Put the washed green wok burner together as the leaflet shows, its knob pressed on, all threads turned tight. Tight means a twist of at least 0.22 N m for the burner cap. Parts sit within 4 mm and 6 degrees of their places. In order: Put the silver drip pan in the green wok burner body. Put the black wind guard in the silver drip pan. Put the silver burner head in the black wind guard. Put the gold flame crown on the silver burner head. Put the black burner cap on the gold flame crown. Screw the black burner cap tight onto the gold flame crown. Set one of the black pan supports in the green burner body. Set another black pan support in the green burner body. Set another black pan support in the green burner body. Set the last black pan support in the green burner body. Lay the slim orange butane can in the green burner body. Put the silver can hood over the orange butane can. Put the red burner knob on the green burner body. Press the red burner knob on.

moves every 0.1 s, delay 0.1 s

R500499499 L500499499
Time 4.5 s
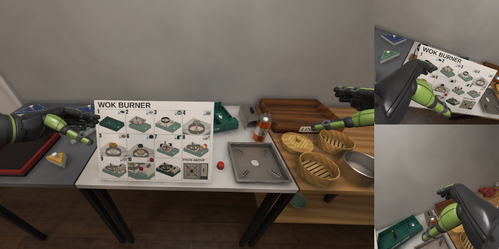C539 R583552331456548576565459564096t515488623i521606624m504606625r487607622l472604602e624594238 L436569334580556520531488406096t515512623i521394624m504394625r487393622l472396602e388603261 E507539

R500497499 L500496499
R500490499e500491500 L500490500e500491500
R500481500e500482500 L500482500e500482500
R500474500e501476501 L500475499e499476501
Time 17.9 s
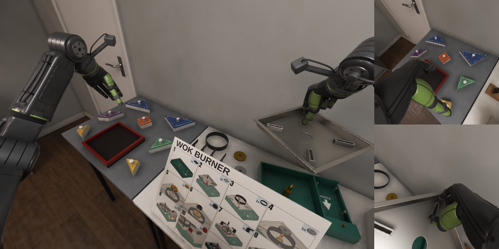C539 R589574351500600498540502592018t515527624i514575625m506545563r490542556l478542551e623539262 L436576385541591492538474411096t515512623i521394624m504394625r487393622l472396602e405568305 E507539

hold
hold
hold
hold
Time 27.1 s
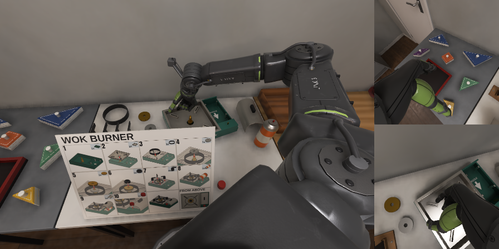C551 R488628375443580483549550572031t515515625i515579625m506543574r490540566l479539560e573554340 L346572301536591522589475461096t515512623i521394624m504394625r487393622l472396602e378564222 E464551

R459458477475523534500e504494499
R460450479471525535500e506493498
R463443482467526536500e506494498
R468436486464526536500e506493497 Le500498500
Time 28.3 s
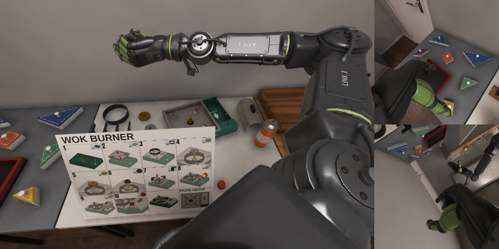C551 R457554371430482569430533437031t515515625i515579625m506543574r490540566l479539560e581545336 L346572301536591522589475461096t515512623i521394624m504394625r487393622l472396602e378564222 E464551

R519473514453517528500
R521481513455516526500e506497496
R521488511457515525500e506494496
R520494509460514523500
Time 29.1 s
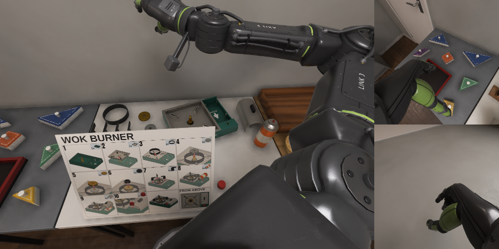C551 R475544382460552575436425517031t515515625i515579625m506543574r490540566l479539560e587543333 L346572301536591522589475461096t515512623i521394624m504394625r487393622l472396602e378563222 E464551

R514505498478510512500
R511506497481508509500
R508505497485507507500
R507504497490506505500
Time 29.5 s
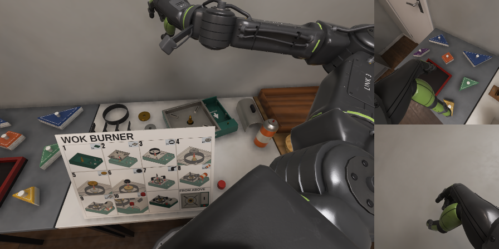C551 R480547381459566563451426547031t515515625i515579625m506543574r490540566l479539560e588542332 L346572301536591522589475461096t515512623i521394624m504394625r487393622l472396602e378563222 E464551

R505502498494503503500
R502500498497501502500
R501499499
hold
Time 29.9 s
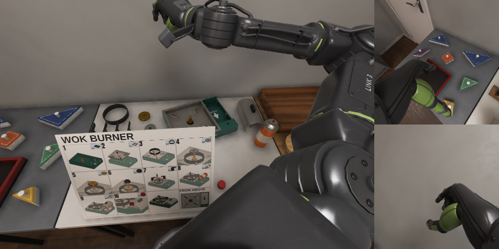C551 R482549380458571557459429557031t515515625i515579625m506543574r490540566l479539560e589542331 L346572301536591522589475461096t515512623i521394624m504394625r487393622l472396602e378563222 E464551

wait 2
Ri500501501m500500501
Rt500494500i501507501m499501510
Rt500485501i504516501m498512533
Rt500477499i506519500m499541547
Rt500479498i506517499m500555538
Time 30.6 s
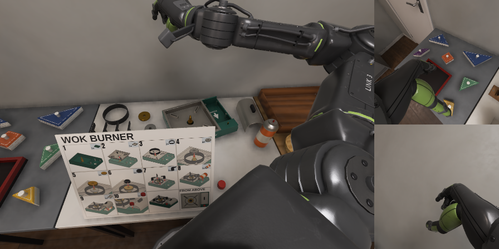C551 R482549380459571557459429557041t515509625i516587627m506544588r490540566l479539560e589542331 L346572301536591522589475461096t515512623i521394624m504394625r487393622l472396602e378563222 E464551

Ri505511497m502549517
Rm502528502
hold
Rm500504500
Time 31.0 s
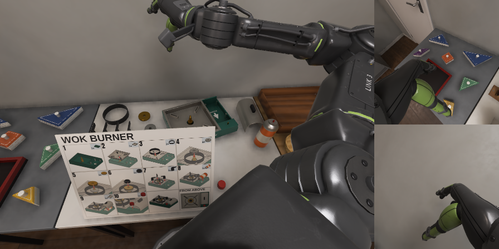C551 R482549380459571557459429557096t515489623i523602626m506602625r490540566l479539560e589542331 L346572301536591522589475461096t515512623i521394624m504394625r487393622l472396602e378563222 E464551

Rt500499500
R499498499499499498500t500514501i501492499m500488500
R497496499498497496500t500511501i501491500m500488500
R491498500496495493500t500514501i500491499m500488500
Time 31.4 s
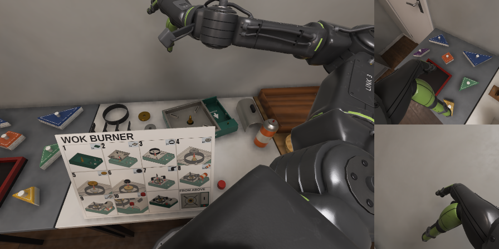C551 R482549380459571557457430557096t515490623i523600626m506603625r490540566l479539560e588542331 L346572301536591522589475461096t515512623i521394624m504394625r487393622l472396602e378563222 E464551

R483504502495492490500i500490499m500488500e484486508
R474512503495490488500t500505499i500489500m500488500
R467522504495489487500t500509499i500487500m500488500
R464532504496490487500t500510500i500487500m500488500
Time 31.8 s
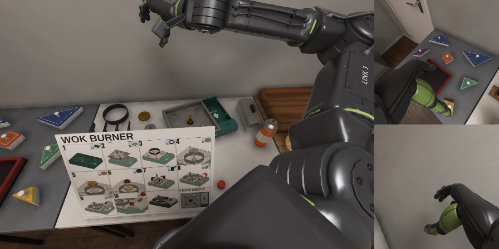C551 R475552381464580547442441556067t515504625i524585625m506586625r490540566l479539560e582537335 L346572301536591522589475461096t515512623i521394624m504394625r487393622l472396602e378563222 E464551

R465538503497491488500t500510500i500488500m500488500
R466540503497491489500t500511500i500488500m500488500
R468540503498492490500t500510500i500495500m500495500e462499512
R469541502498493491500t500510500i500495500m500495500e462500510
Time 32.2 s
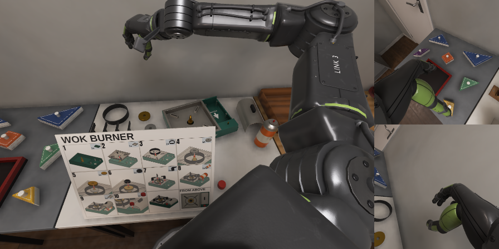C551 R459568383474589537424457549039t515516625i524570625m506571625r490540566l479539560e567535341 L346572301536591522589475461096t515512623i521394624m504394625r487393622l472396602e379563222 E464551

R470542502498493491500t500502499m500497499
R471544502499493491500t501517495i499489497m500488496r500501498l500501498
R473545503500493491500t500503499i500498499m500498499r500501500l500501500
R475546502500493491500t502518496i499492498m500493498r500500499l500500499
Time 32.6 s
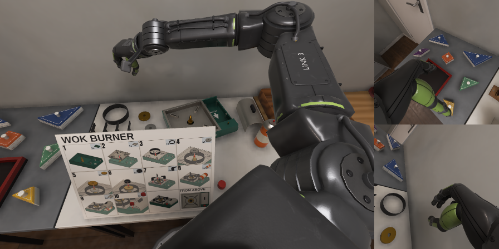C551 R446588384483593532414470541022t515526623i524563625m506564624r490540565l479539559e550537345 L346572301536591522589475461096t515512623i521394624m504394625r487393622l472396602e379563222 E464551

R476546502500494492500t500495503i500505502m500504503r500500501l500500501e458514501
R478546502500494492500t500504500i500499500m500498500l500499500
R480547502500493491500t499492503i501506502m500505502r500500501l500500501
R482549501500493491500t499495501
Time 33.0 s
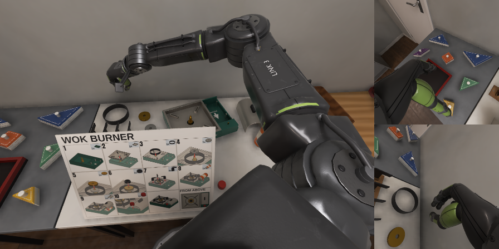C551 R436609385493595531407483533014t516533623i523562625m506562625r490540565l479539559e533543345 L347572301536591522589475461096t515512623i521394624m504394625r487393622l472396602e379564222 E464551

R484549501501493491500i500504501
R488545500501493491500
R493537500501494493500
R498525500501496496500
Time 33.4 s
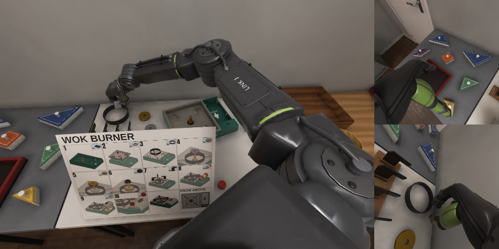C551 R429628385502595530403495523022t515529624i524565626m506565625r490540566l478539560e517556342 L347572301536591522589475461096t515512623i521394624m504394625r487393622l472396602e379564222 E464551

R501511499
hold
hold
hold
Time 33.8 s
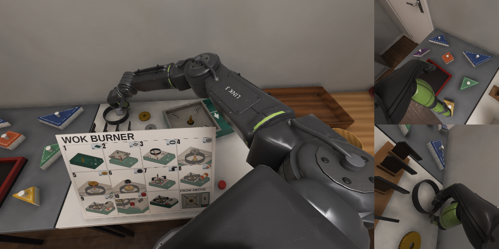C551 R428637385506595531402500519022t515528624i524565626m506565625r490540566l478539560e514561340 L347572301536591522589475461096t515512623i521394624m504394625r487393622l472396602e379564222 E464551

hold
hold
R502498500
hold
hold
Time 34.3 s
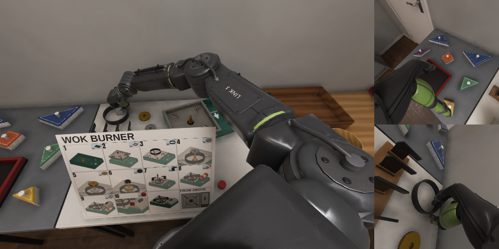C551 R428637386506595531402500519022t515528624i524565626m506565625r490540566l478539560e514561340 L347572301536591522589474461096t515512623i521394624m504394625r487393622l472396602e379564222 E464551

hold
R503506497
R504514496499500500500e495509497
R503519496499499500500e494513495
R502519497e494515494
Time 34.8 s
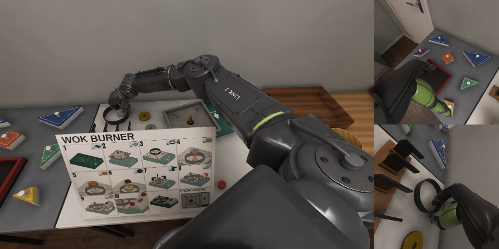C551 R428640385506595530402500519022t515528624i524565626m506565625r490540566l478539560e513562339 L347572301536591522589475461096t515512623i521394624m504394625r487393622l472396602e379564222 E464551

R502516498
R502512499
R502506499
hold
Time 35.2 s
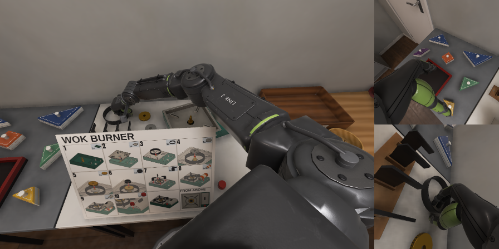C551 R429648385506595530402500518022t515528624i524565626m506565625r490540566l478539560e511568337 L347572301536591522589474461096t515512623i521394624m504394625r487393622l472396602e379564222 E464551

hold
R502498498t500506500i500494500m500495500
hold
Ri500494500m500494500
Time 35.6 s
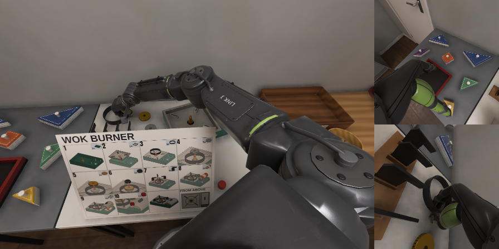C551 R429649385506595530402500518017t515531624i524563626m506563626r490540566l478539560e511568337 L347572301536591522589475461096t515512623i521394624m504394625r487393622l472396602e379564222 E464551

Rt500505500i500493500m500494500
Rt500504500i500494500m500494500
Rt500504500i500493500m500494500
Rt500505500i500494499m500494500
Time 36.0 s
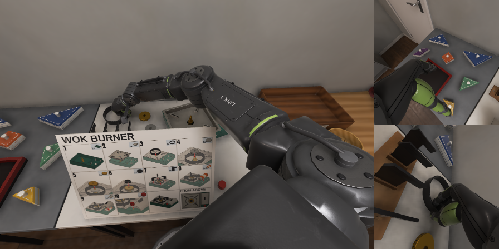C551 R429649385506595530402500518005t515536625i524556626m506557626r490540566l478539560e511568337 L347572301536591522589474461096t515512623i521394624m504394625r487393622l472396602e379564222 E464551

Rt500505500
Rt501508497i499494498m500496498
R502499499t503526488i496486494m499489493r500500498l501500498
Rt506540475i493478489m498481487r500500497
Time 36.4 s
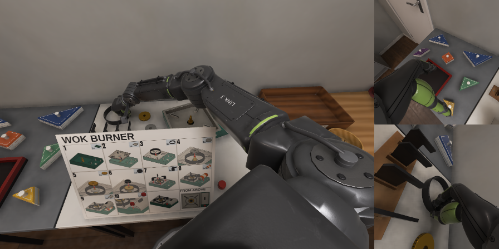C551 R429648385506595530402500518000t515538625i524552626m507552626r490540566l479539560e511568337 L347572301536591522589474461096t515512623i521394624m504394625r487393622l472396602e379564222 E464551

Rt507544471i493476487m497480486l501500497
R502496498t507543472i492475487m497479486r500500497
R502487498r500500497l501500497
R503476499500499500500r500500497
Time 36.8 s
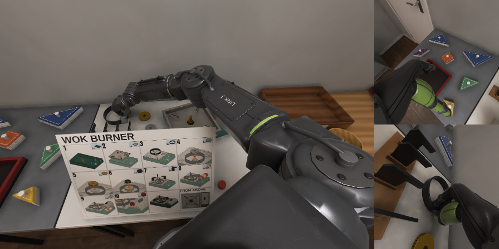C551 R429648385506595530402500518000t515540624i524551626m506551625r490540562l479539556e511568337 L347572301536591522589474461096t515512623i521394624m504394625r487393622l472396602e379564222 E464551

R509464499500495501500r500500497l500500498
R516455498500490502500r500500497l500500498e530474514
R526452497500487502500
R534456497500485501500m497478485r499501498l500501498
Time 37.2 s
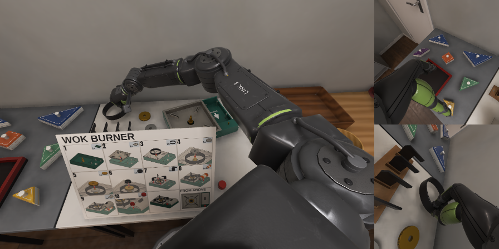C551 R433632385501595531400498508000t514541623i524550626m506552625r491540559l479539553e520559342 L347572301536591522589474461096t515512623i521394624m504394625r487393622l472396602e379564222 E464551

R541462497500485502500
R546467497499485502500
R550474497499485501500t509542473r500501499l500501499
R551479497499485501500
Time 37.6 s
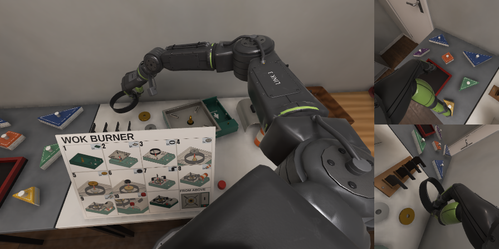C551 R450617384492595530401496486000t514541623i524550626m507552625r490541557l479540552e542553346 L347572301536591522589474461096t515512623i521394624m504394625r487393622l472396602e379564222 E464551

R553485497499486502500e546502494
R555489497499486502500r500501499l500501499
R555493496499485501500
R555498496499485501500
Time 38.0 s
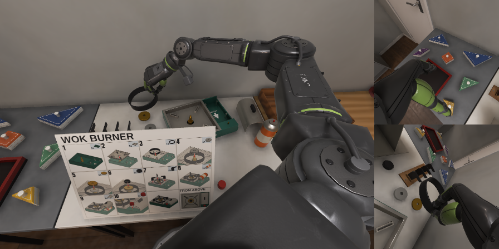C551 R472610383483595527407494465000t514541623i524550626m507552625r490542556l478542551e563553344 L346571301536591522589475461096t515512623i521394624m504394625r487393622l472396602e378563222 E464551

R555503497498486501500
R555507498498485501500
R553513498498484502500
R551519497498483502500e513504493
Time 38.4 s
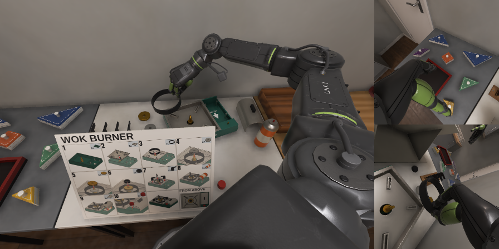C551 R495612382476595521417491445000t514541623i524550626m507552625r490542556l478542551e578556338 L346571301536591522589475461096t515512623i521394624m504394625r487393622l472396602e378563222 E464551

R545526498498483501500e504507496
R537529499499483501500e495512501
R525530498498485501500e488513504
R513525498499489500500
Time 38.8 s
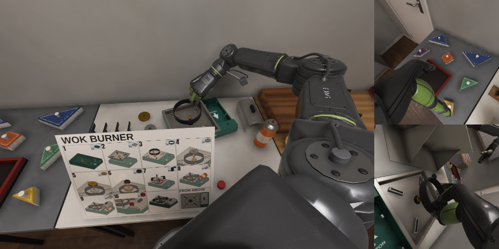C551 R512624381469594512433487427000t514541623i524550626m507552625r490542556l478542551e581560336 L346572301536591522589475461096t515512623i521394624m504394625r487393622l472396602e378563222 E464551

R505513499500494500500
Rt510542472m497477484r500501500
hold
R500498498500500499500
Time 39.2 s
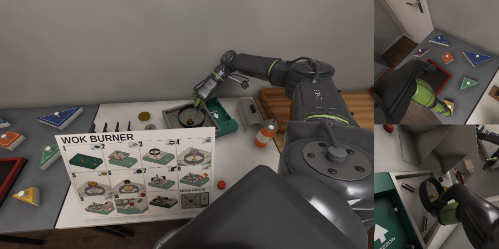C551 R515630381468594509439486422000t514541623i524550626m507552625r490543556l478542551e578563337 L346572301536591522589475461096t515512623i521394624m504394625r487393622l472396602e378564222 E464551

hold
R500500499499500500500
R499504501496500503500
R497509502493500505500
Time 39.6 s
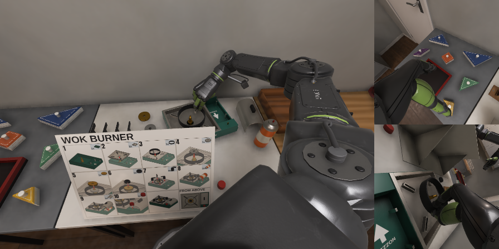C551 R514630381468594507439486422000t514541623i524550626m506552625r490543556l478542551e577563337 L346572301536591522589475461096t515512623i521394624m504394625r487393622l472396602e378564222 E464551

R498511502495500504500
R499510500
R500508499500500500500
R501509498
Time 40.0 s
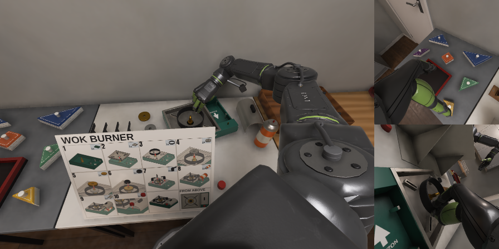C551 R514635381464593502440478423000t514541623i524550626m506552625r490543556l478542551e572568339 L346572301536591522589475461096t515512623i521394624m504394625r487393622l472396602e378564222 E464551

R501508498
R500507499
hold
hold
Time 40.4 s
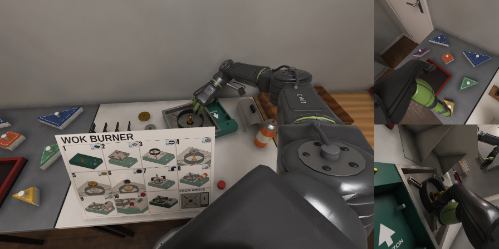C551 R514639381464593502440478423000t514541623i524550626m506552625r490543556l478542551e570570339 L346572301536591522589475461096t515512623i521394624m504394625r487393622l472396602e378564222 E464551

hold
Rt505523490i496487495m499487493
Rt500499500i500499500m500499500
Rt500498500i500502500m500502500
Rt500497500i500505500m499504500
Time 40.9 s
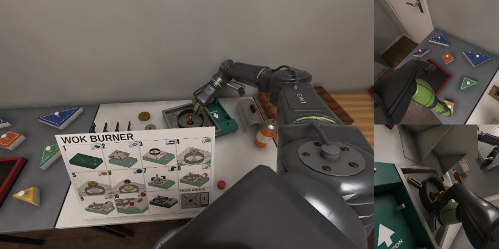C551 R514638381464593502440478423000t515539624i524551626m508552626r490543556l478542551e570570339 L346572301536591522589475461096t515512623i521394624m504394625r487393622l472396602e378564222 E464551

Rt500493500i500513500m499509499r500499502l500499501
Rt501491500i500513499m500510499r500500504l501497503
R500499498t501495500i499507499m499506500r500499503l500499504
Rt501499501i499501500r500498506l500499503
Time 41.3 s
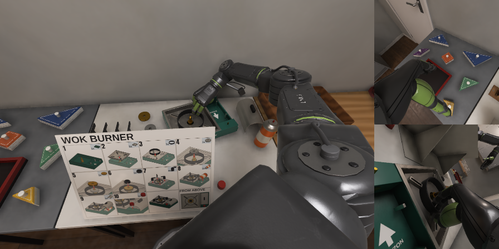C551 R514639381464593502440478423010t514534624i524559626m507559625r490542557l478541551e569570339 L346572301536591522589475461096t515512623i521394624m504394625r487393622l472396602e378564222 E464551

R500492499m500499500l501499506
R500481499t500501500m500499500r499500503
R497467498503502502500i500499500r500500502
R491455497507505504500r500500502e527477493
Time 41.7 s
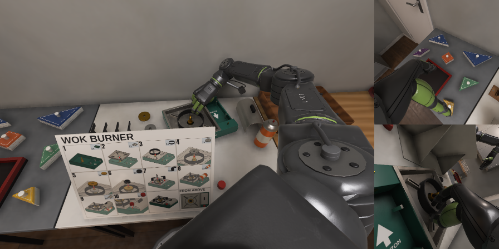C551 R514636381464593502440478423016t515531625i523563626m506562625r490541564l479539558e571569339 L346572301536591522589475461096t515512623i521394624m504394625r487393622l472396602e378564222 E464551

R483451496510507505500e527476492
R473454495512509506500
R463461495513509506500r500500501
R456470495514510506500
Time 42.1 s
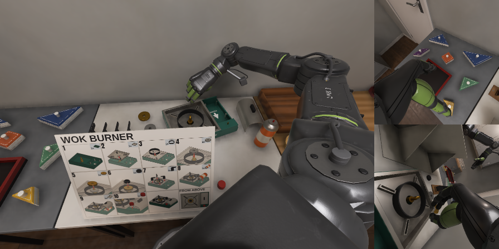C551 R506616381459589518434485427015t515532624i523562626m506562625r490541565l479539559e583559335 L346571301536591522589475461096t515512623i521394624m504394625r487393622l472396602e378563222 E464551

R455482495515510506500
R459493496515510506500
R469501496514509505500
R482507496512508503500
